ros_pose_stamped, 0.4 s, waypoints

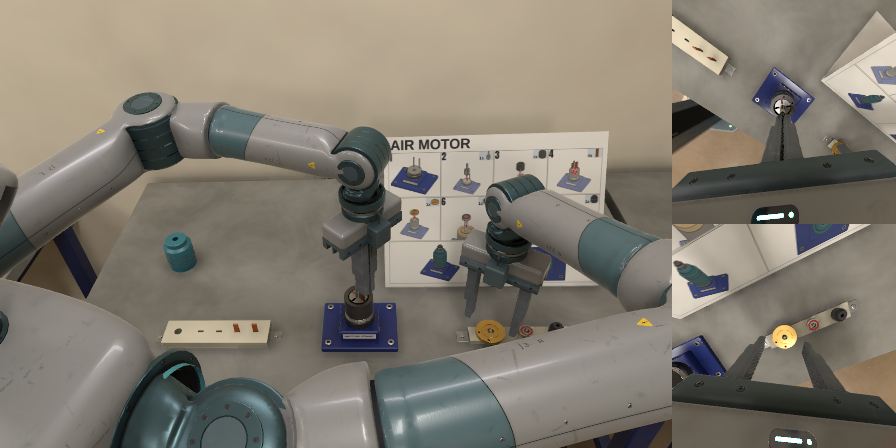R 543 -438 910, 0 0 -100, -27 -96 0, 70. L 491 -222 985, 0 0 -100, 88 -48 0, 2. Base. Camera -98 -412 1654, 71 28 -65, 32 -94 -6
right_pose: {position: {x: 0.5427, y: -0.4383, z: 0.9098}, orientation: {x: -0.991, y: 0.137, z: 0.002, w: 0.000}}
right_gripper: {position: 0.0696}
left_pose: {position: {x: 0.4908, y: -0.2224, z: 0.9854}, orientation: {x: 0.860, y: 0.511, z: 0.000, w: 0.000}}
left_gripper: {position: 0.0019}
base: {forward: 0.0000, left: 0.0000, turn_left: 0.000}

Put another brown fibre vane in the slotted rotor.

right_pose: {position: {x: 0.5422, y: -0.4385, z: 0.9096}, orientation: {x: -0.991, y: 0.137, z: 0.003, w: 0.001}}
left_pose: {position: {x: 0.4913, y: -0.2223, z: 0.9752}, orientation: {x: 0.860, y: 0.511, z: 0.000, w: 0.001}}
left_gripper: {position: 0.0000}
base: {forward: 0.0003, left: -0.0001, turn_left: 0.000}
